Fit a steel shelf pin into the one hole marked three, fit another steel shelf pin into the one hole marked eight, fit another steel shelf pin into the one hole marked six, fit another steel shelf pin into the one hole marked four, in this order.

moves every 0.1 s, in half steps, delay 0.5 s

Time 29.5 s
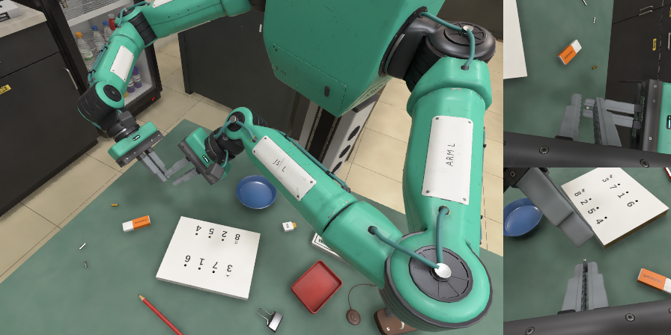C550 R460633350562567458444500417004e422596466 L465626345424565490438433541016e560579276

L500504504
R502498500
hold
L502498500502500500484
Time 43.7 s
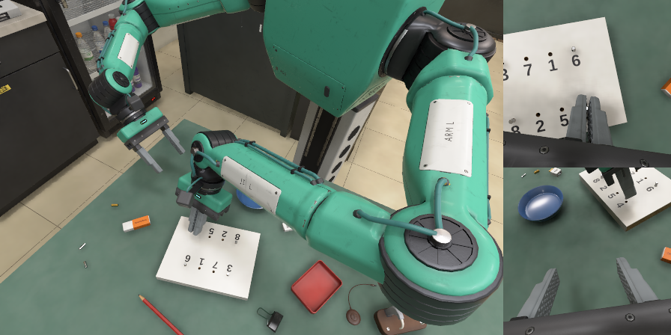C550 R461634364562567459444500417070e422592480 L479645321478592467417500555004e554566277

hold
L502500500
L502502500
L502502500
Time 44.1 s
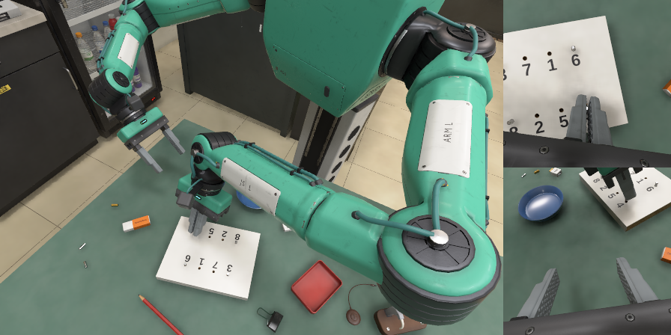C550 R461634364562567459444500417070e422592480 L479646321478592467417500555004e554567277

L502502500
L502502500
hold
hold
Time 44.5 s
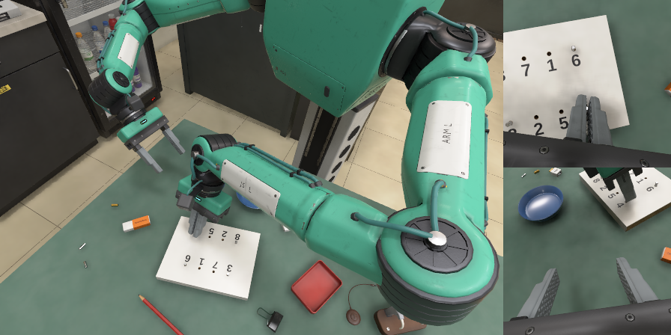C550 R461634364562567459444500417070e422592480 L479647321478592467417500555004e554568277

L502504500
L502508500
L502510500
L502508500
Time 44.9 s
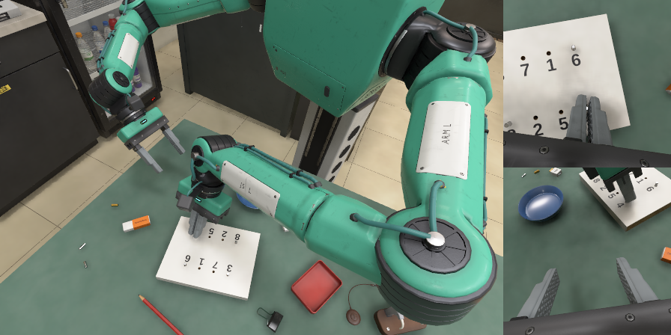C550 R461634364562567459444500417070e422592480 L479648321478592467417500555004e554568277

hold
hold
L502502500
L502500500500500500512
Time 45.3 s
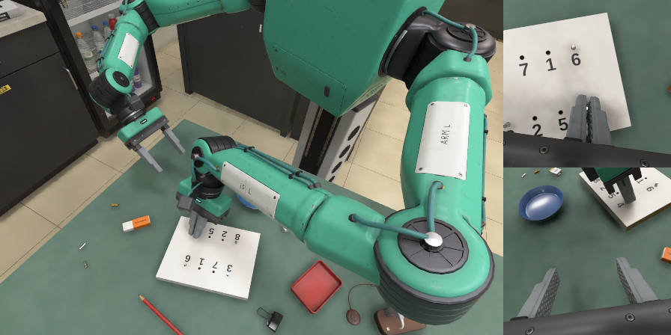C550 R461634364562567459444500417070e422592480 L479649321478592467417500555004e553569277

hold
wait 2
L502496502
L504486502e498488500
L504470502500500500540e498476498
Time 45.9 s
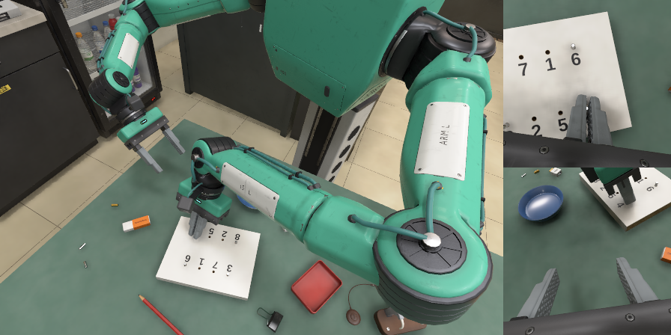C550 R461634364562567459444500417070e422593480 L479649321478592467417500555016e553569277

L506442504500500500540
L510420510500500500540
L512408514500500500529
Re500500496 L512412514e502450498
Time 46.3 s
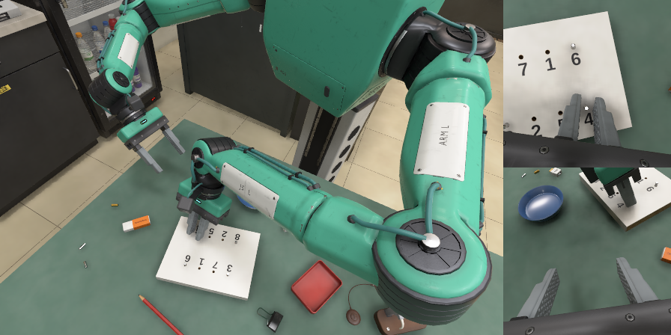C550 R461633364562567459444500417070e422592480 L479648321478592467417500555016e553568277

L508446508
L502482502
hold
hold
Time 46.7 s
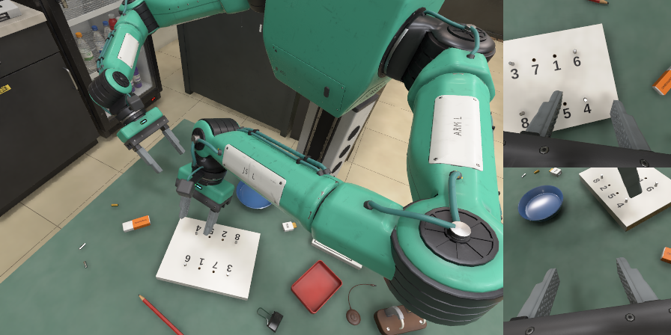C550 R461633364562567459444500417070e422593480 L480633323478592467417500555070e555560276

hold
hold
hold
hold
